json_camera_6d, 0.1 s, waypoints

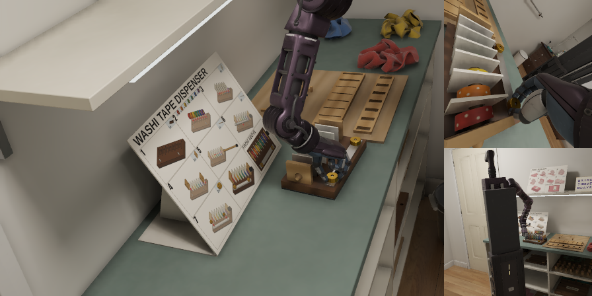R 246 60 1243, 19 85 49, 95 -28 12, 18, tips 12 25 104, 19 55 105, 5 55 105, -8 35 47, -18 35 43. Base. Camera 785, -14 -84 -53
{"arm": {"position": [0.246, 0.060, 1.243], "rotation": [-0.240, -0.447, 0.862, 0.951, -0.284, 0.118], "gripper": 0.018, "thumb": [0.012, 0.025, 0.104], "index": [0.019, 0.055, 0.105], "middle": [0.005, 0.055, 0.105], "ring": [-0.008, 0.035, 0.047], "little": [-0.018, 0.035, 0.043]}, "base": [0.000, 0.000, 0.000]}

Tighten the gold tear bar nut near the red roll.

{"arm": {"position": [0.247, 0.059, 1.243], "rotation": [0.013, -0.497, 0.868, 0.983, -0.151, -0.101], "gripper": 0.003, "thumb": [0.017, 0.054, 0.090], "index": [0.017, 0.039, 0.099], "middle": [0.005, 0.041, 0.098], "ring": [-0.008, 0.035, 0.048], "little": [-0.018, 0.034, 0.044]}, "base": [0.000, 0.000, 0.000]}
